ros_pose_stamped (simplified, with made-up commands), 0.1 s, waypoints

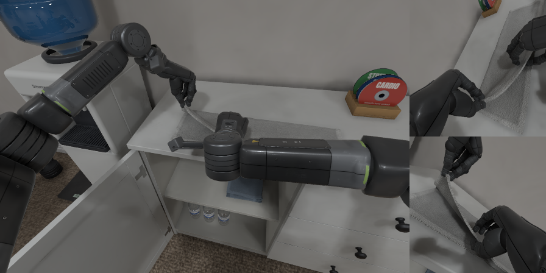R 607 94 399, 46 3 -89, 88 5 46, 15, tips 16 35 123, 21 63 124, 4 67 124, -13 67 122, -27 68 109. L 668 232 460, 0 0 -100, -72 69 0, 0, tips 16 -37 125, 21 -53 126, 8 -51 126, -13 -47 121, -27 -49 109. Camera 197 26 788, 69 23 -68, 26 -96 -6
right_pose: {position: {x: 0.6065, y: 0.0936, z: 0.3985}, orientation: {x: 0.667, y: 0.706, z: 0.173, w: 0.164}}
right_gripper: {position: 0.0152}
right_thumb: {thumb_x: 0.0159, thumb_y: 0.0349, thumb_z: 0.1226}
right_index: {index_x: 0.0211, index_y: 0.0630, index_z: 0.1240}
right_middle: {middle_x: 0.0039, middle_y: 0.0671, middle_z: 0.1243}
right_ring: {ring_x: -0.0126, ring_y: 0.0665, ring_z: 0.1217}
right_little: {little_x: -0.0271, little_y: 0.0682, little_z: 0.1090}
left_pose: {position: {x: 0.6677, y: 0.2322, z: 0.4595}, orientation: {x: 0.391, y: -0.921, z: -0.002, w: 0.002}}
left_gripper: {position: 0.0000}
left_thumb: {thumb_x: 0.0160, thumb_y: -0.0373, thumb_z: 0.1253}
left_index: {index_x: 0.0213, index_y: -0.0528, index_z: 0.1264}
left_middle: {middle_x: 0.0083, middle_y: -0.0513, middle_z: 0.1256}
left_ring: {ring_x: -0.0126, ring_y: -0.0471, ring_z: 0.1215}
left_little: {little_x: -0.0274, little_y: -0.0487, little_z: 0.1095}

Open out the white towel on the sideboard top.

right_pose: {position: {x: 0.6361, y: 0.0697, z: 0.3984}, orientation: {x: 0.654, y: 0.717, z: 0.177, w: 0.160}}
right_gripper: {position: 0.0255}
right_thumb: {thumb_x: 0.0148, thumb_y: 0.0268, thumb_z: 0.1241}
right_index: {index_x: 0.0211, index_y: 0.0671, index_z: 0.1249}
right_middle: {middle_x: 0.0039, middle_y: 0.0678, middle_z: 0.1253}
right_ring: {ring_x: -0.0129, ring_y: 0.0683, ring_z: 0.1217}
right_little: {little_x: -0.0272, little_y: 0.0693, little_z: 0.1089}
left_pose: {position: {x: 0.6674, y: 0.2326, z: 0.4589}, orientation: {x: 0.391, y: -0.920, z: 0.002, w: 0.001}}
left_thumb: {thumb_x: 0.0211, thumb_y: -0.0808, thumb_z: 0.1012}
left_index: {index_x: 0.0189, index_y: -0.0279, index_z: 0.1140}
left_middle: {middle_x: 0.0053, middle_y: -0.0392, middle_z: 0.1192}
left_ring: {ring_x: -0.0125, ring_y: -0.0477, ring_z: 0.1216}
left_little: {little_x: -0.0271, little_y: -0.0494, little_z: 0.1094}
